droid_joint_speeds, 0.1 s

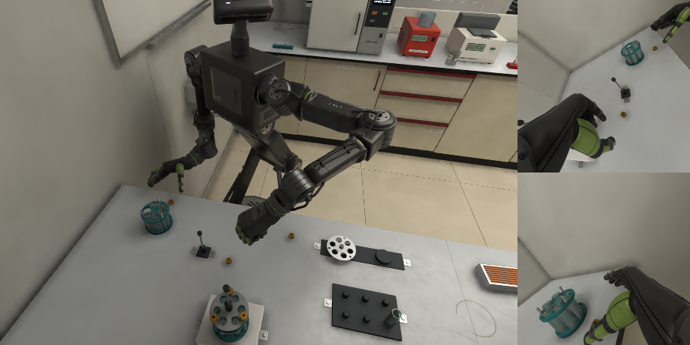R joints -5 9 -53 115 -67 -65 137, 413 -6 57, 79 48 -37, 56 -81 16, 96, tips 15 -12 123, 21 106 124, 4 106 125, -13 107 122, -28 104 102. L joints 48 97 -55 108 111 -49 -31, 395 422 148, 0 0 -100, -81 58 0, 19, tips 15 -23 125, 15 -71 125, 6 -43 74, -10 -40 66, -22 -39 60. Torso joints 451. Base. Camera 726 740 824, -54 -49 -69, -68 73 1

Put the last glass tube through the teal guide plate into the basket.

[0.00, -0.01, 0.00, 0.03, 0.02, -0.01, -0.04, 0.00, 0.000, 0.000, 0.000, 0.000, 0.000, 0.000, 0.000, 0.000, 0.000, 0.000, 0.000, 0.000, 0.000, 0.000, 0.000, -0.21, 0.49, -0.20, -0.32, 0.38, 0.41, -0.01, 0.80, 0.000, 0.000, 0.000, 0.000, 0.000, 0.000, 0.000, 0.000, 0.000, 0.000, 0.000, 0.000, 0.000, 0.000, 0.000, -0.011, 0.000, 0.000, 0.00]
